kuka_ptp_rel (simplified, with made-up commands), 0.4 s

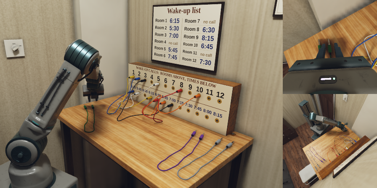R joints 55 32 77 117 -25 21 -16, 574 137 57, 45 46 -76, 72 -70 1, 29. Torso joints 305. Camera -378 -719 497, 83 47 -31, 49 -87 2

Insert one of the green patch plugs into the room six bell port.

PTP_REL {A1 -0.67, A2 0.83, A3 -0.90, A4 0.53, A5 -0.66, A6 -0.82, A7 -0.55}
